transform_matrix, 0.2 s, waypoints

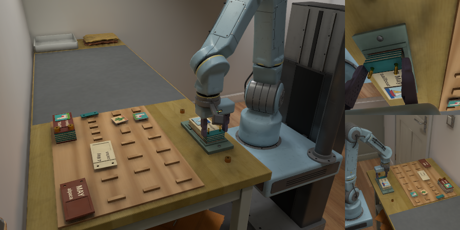R 355 120 829, 1 0 -100, 100 1 1, 58. Camera 714 749 1247, -34 -83 -45, -92 38 -1
matrix: -0.008 1.000 0.007 0.355 1.000 0.008 0.001 0.120 0.001 0.007 -1.000 0.829; gripper: 0.058

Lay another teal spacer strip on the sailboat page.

matrix: 0.000 1.000 0.007 0.355 1.000 0.000 0.000 0.120 0.000 0.007 -1.000 0.829; gripper: 0.072
